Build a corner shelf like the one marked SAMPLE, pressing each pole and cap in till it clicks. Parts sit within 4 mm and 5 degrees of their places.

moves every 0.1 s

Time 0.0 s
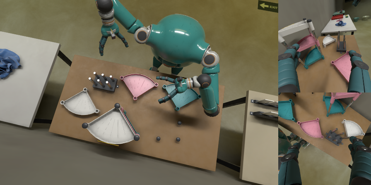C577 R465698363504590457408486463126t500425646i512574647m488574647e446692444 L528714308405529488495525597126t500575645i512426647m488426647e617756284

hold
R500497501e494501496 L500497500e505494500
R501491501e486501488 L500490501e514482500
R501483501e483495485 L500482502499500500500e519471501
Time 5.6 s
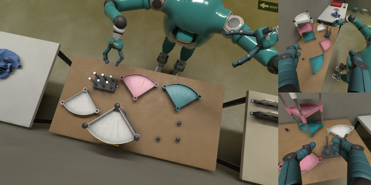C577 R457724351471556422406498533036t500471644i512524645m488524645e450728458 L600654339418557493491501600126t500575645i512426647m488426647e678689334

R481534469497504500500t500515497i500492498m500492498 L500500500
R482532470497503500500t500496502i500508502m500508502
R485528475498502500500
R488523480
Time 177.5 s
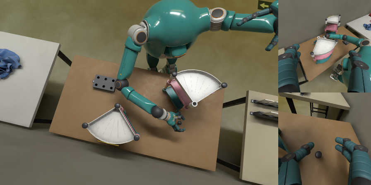C577 R572770263578556471480478404056t500463645i512535646m488536647e469751327 L616639345439557446434500575126t500575645i512426647m488426647e682674382

R489535513500503500500
R493524509500502500500
R497515505
R499508502
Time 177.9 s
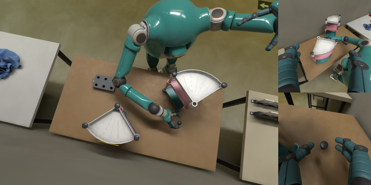C577 R569781267577555469477478405056t500463645i512535646m488536647e466757333 L616639345439557446434500575126t500575645i512426647m488426647e682674382

hold
hold
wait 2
R505508498t500508501i500492501m500491500
R509515496t500512501i500489501m500488500
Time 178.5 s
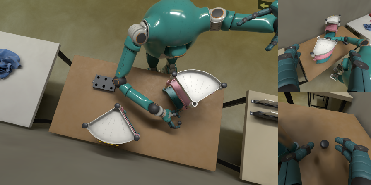C577 R569783267577556469477479405054t500464645i512535646m488535647e467757333 L616639345439557446434500575126t500575645i512426647m488426647e682674382

R510515496t500512500i500488500m500488500
R507511497500501501500t500508500i500492500m500492500
R503506499t500506498i500496499m500495499
Rt500504500i500497500m500497500
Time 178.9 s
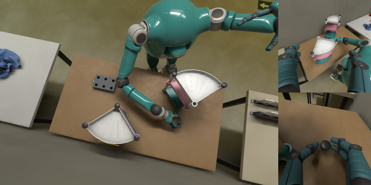C577 R573788265577556469477479405030t500477645i512523647m488523647e470759332 L616639345439557446434500575126t500575645i512426647m488426647e682674382

Rt500504499i500497499m500497499
Rt500508497i500493498m500493498
Rt500501500i500499500m500499500
Rt500506498i500496499m500495499
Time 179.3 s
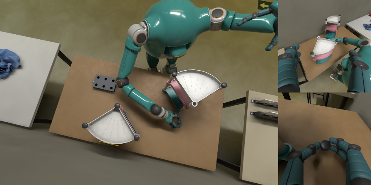C577 R573788265576556469477479405022t500481644i512519645m488521646e470759332 L616639345439557446434500575126t500575645i512426647m488426647e682674382

Rt500510497i500493498m500490497
Rt500514495i500490497m500487496
Rt500512496i500493498
Ri500496499m500486496
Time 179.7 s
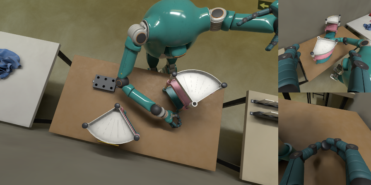C577 R573788265576556469477479405015t500484644i512511643m488521647e470759332 L616639345439557446434500575126t500575645i512426647m488426647e682674382

Rt500507498i500500501m500489497
R500499500t500504499i500503501m500491497
R500492500t500501500i500505502m500492498
R501483499t500501500i500505502m500493499
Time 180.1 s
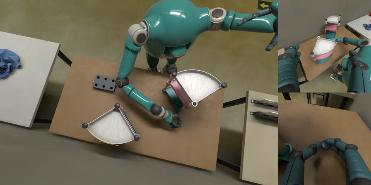C577 R572787265576556469477479405017t500483645i512513644m488522647e470759332 L616639345439557446434500575126t500575645i512426647m488426647e682674382

R501471496t500501500i500505502m500495499e500491493
R500462493t500501500
R500455491t500501500m500496499
R500450489t500500499i500502500m500497499
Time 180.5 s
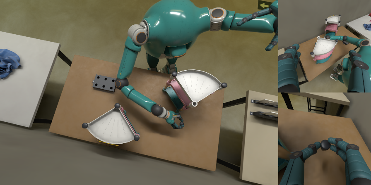C577 R573771263576556468477478405021t500481645i512517646m488521647e470753328 L616639345439557446434500575126t500575645i512426647m488426647e682674382

R499448489
R499448491
R498447492t500502500m500497499
R499447494t500505499i500498499m500495498
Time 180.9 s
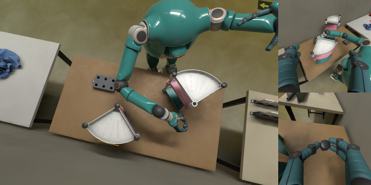C577 R572748259576556468477478405022t500480645i512518646m488520647e471741320 L616639345439557446434500575126t500575645i512426647m488426647e682674382

R498448496500500499500t500508498i500495499m500492498
R498447498e505475489
R497447501t500506498i500498499m500493498e505474490
R497447505t500503499i500501500m500494498e504472491
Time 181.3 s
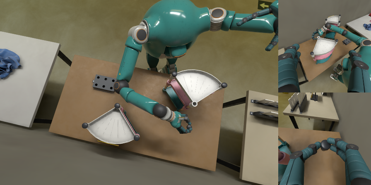C577 R571725258577556468477479405018t500482645i512514645m488521647e472729316 L616639345439557446434500575126t500575645i512426647m488426647e682674382

R497448508t500502500i500502501m500495499
R497448510t500501500i500503501
R496449513t500501500m500496499
R497451517i500502501
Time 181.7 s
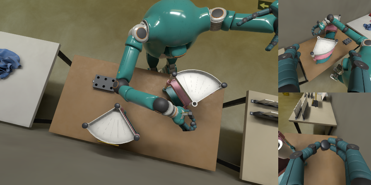C577 R569702263577556468476478405021t500481646i512517646m488520647e473716313 L616639345439557446434500575126t500575645i512426647m488426647e682674382

R498453520t500501499m500497499
R499457523500499500500
R501466526i500501500
R502474528t500501500
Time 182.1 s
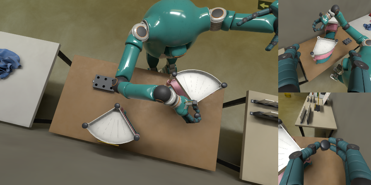C577 R568684273577556469477478405022t500480645i512518646m488520647e474705312 L616639345439557446434500575126t500575645i512426647m488426647e682674382

R504484530m500498500
R506494531
R507505526
R506513519m500498499e499510500
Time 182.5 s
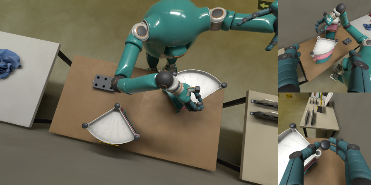C577 R570681286577556468477478405022t500480646i512519646m488520647e473702312 L616639345439557446434500575126t500575645i512426647m488426647e682674382

R503516510
R501513503
R500508500
hold
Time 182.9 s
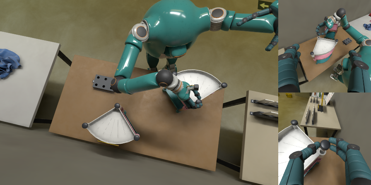C577 R571687288577556468477478405022t500480646i512519646m488520647e472707312 L616639345439557446434500575126t500575645i512426647m488426647e682674382

hold
hold
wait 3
R499506500500500499500
R499513500
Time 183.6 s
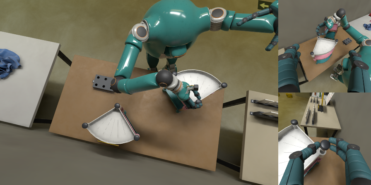C577 R571688288577555468477478405022t500480646i512519646m488520647e472707313 L616639345439557446434500575126t500575645i512426647m488426647e682674382

R499515500499500499500
R499513500
R499512500
R500512501
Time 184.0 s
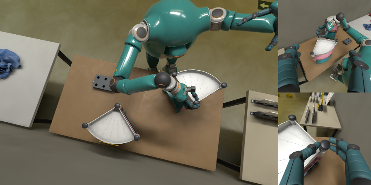C577 R571693288578554468477477405022t500480646i512519646m488520647e469712314 L616639345439557446434500575126t500575645i512426647m488426647e682674382

R500513500
R500512500
R500507500
hold
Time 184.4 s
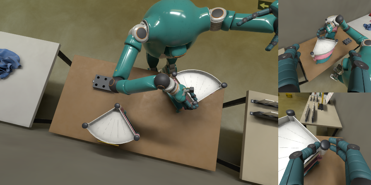C577 R571698288578554468477478405022t500480646i512519646m488520647e468715314 L616639345439557446434500575126t500575645i512426647m488426647e682674382

hold
R500500500t500501500m500499500
R500501500t500499500m500499500
Rt500498500i500502500m500502500
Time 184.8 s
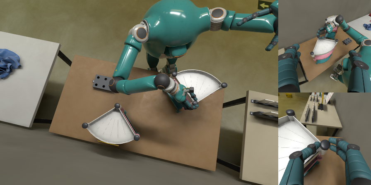C577 R571698288578554468477478405023t500479646i512519646m488521647e468715314 L616639345439557446434500575126t500575645i512426647m488426647e682674382

Rt500497500i500503500m500503500
Rt500496500i500505500m500505500
R500498500t500494500i500506500m500505500
R500490500m500503500
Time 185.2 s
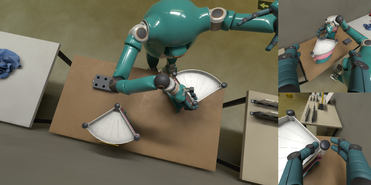C577 R571698288578554468477478405033t500474646i512524646m488525647e468715314 L616639345439557446434500575126t500575645i512426647m488426647e682674382

R499482498
R497483490
R496490483
R496498484
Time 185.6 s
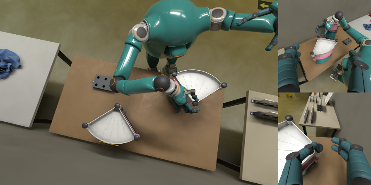C577 R570692284578555468477478405037t500472646i512526646m488526647e470711314 L616639345439557446434500575126t500575645i512426647m488426647e682674382

R497505488
R498511494501500501500t500501500
R499514497
R500516498502501503500
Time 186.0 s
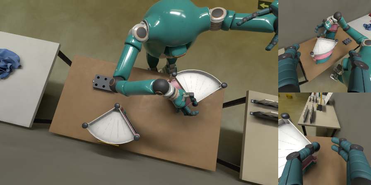C577 R569694282578554469477479405033t500476645i512526646m488526647e469713314 L616639346439557446434500575126t500575645i512426647m488426647e682674382

R500520497503501504500t500498500
R499519496t500495501
R499516496t500492502
R500506498499500502500t500489504
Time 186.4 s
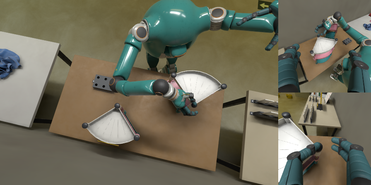C577 R569695282578555470477481405029t500480643i512526646m488526647e469713314 L616640346439557446434500575126t500575645i512426647m488426647e682674382

R501495499497500500500t500487504
R502491501t500488504
R502490506t500493502
R504495516t500501500
